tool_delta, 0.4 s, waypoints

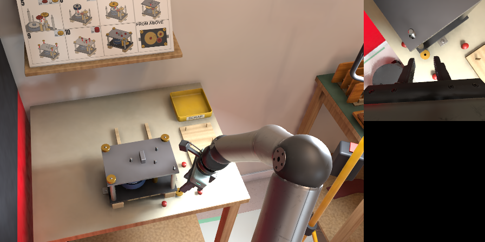R 76 1026 665, -39 91 11, 27 0 96, 38. Base. Camera 1100, 5 74 67, 100 -6 0

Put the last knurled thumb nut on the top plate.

R489502552500500500500 B500500500
